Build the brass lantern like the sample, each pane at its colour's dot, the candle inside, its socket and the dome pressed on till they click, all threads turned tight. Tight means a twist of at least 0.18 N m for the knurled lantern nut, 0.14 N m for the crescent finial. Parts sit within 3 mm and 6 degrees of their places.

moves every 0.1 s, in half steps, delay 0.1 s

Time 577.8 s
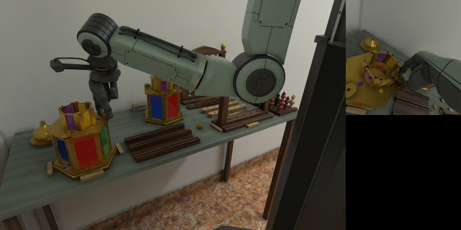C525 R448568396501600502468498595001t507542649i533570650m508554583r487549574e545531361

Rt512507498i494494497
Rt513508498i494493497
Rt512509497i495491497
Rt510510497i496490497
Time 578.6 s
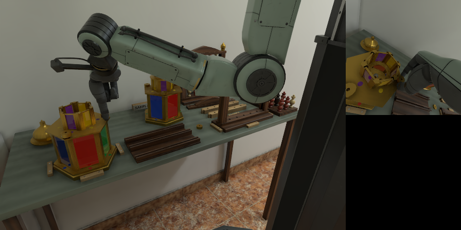C525 R448568396501600502468498595012t520535649i521577650m509554583r487549574e545531361

Rt491500500i509500500
Rt485505500i514495500
Rt485508500i513492500
Rt492509499i508492499
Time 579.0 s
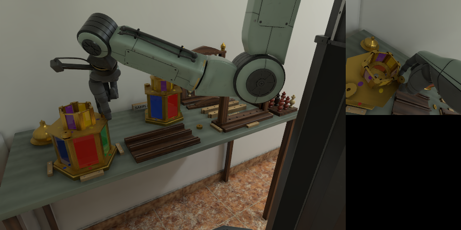C525 R448568396501600502468498595011t508535649i533577651m508554583r487549574e545531361

Rt501510499i500492499
Rt507511499i495490498
Rt508510499i494490498
Rt509505500i496494498
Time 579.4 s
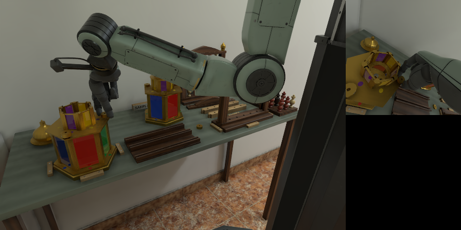C525 R448568395501600502468498595000t505544649i535568650m508554583r487549574e545531361

Ri496495498
Rt510504499i495495497
Rt511505498i494495497
Rt511505498i493494497
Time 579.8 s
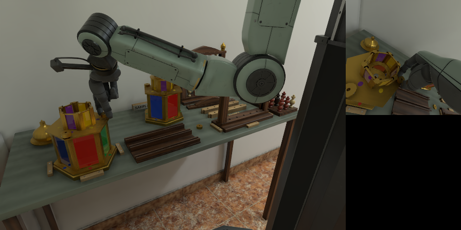C525 R448568396501600502468498595001t508542649i532571650m508554583r487549574e545531361

Rt512506497i494493497
Rt511508497i494493497
Rt510509497i495492497
Rt508510498
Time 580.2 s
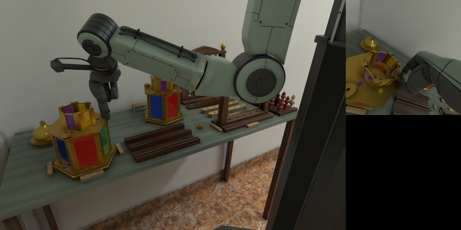C525 R448568396501600502468498595008t516537649i524575650m508554583r487549574e545531361

Rt503498500i498502500
Rt502495500i500505500
Rt500496500i502505500
Rt494498500i507502500
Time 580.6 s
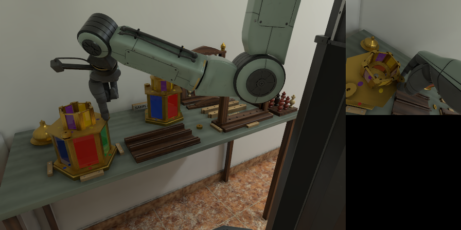C525 R448568396501600502468498595013t520534649i521578650m509554583r487549574e545531361

Rt487503500i512497500
Rt484507500i514493500
Rt489509500i510492500
Rt497509500i503492500
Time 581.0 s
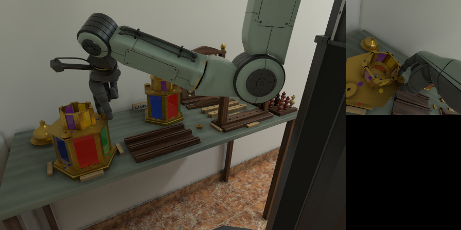C525 R448568396501600502468498595009t505537649i536575650m508554583r487549574e545531361

Rt505510499i497491498
Rt508511499i494489498
Rt509506500i495493498
hold
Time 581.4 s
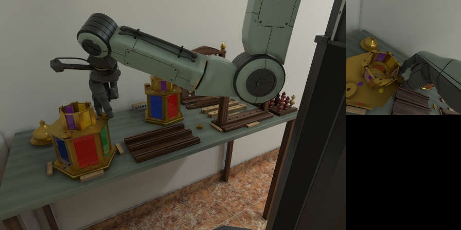C525 R448568396501600502468498595000t505544649i535569650m508554583r487549574e545531361

Rt509505499i495494497
Rt510505498i494495497
Rt512505498i494495497
Rt512506498i493494497
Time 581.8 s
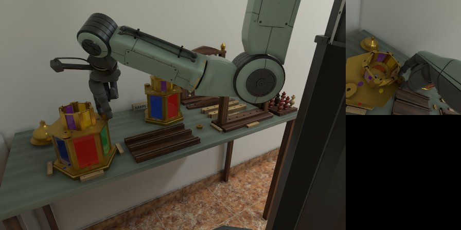C525 R448568396501600502468498595003t508541649i531572650m508554583r487549574e545531361

Rt512508497i494493497
Rt512509497i495492497
Ri497490497
Rt504499500i497500500
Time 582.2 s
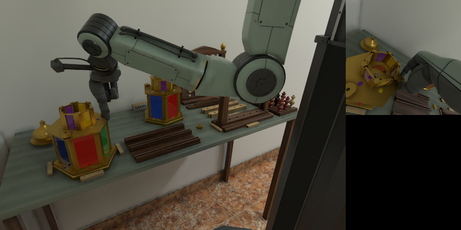C525 R448568396501600502468498595009t518537649i523576650m508554583r487549574e545531361

Rt502496500i499504500
Rt500496500i500504500
Rt496498500i504503500
Rt489501500i510499500
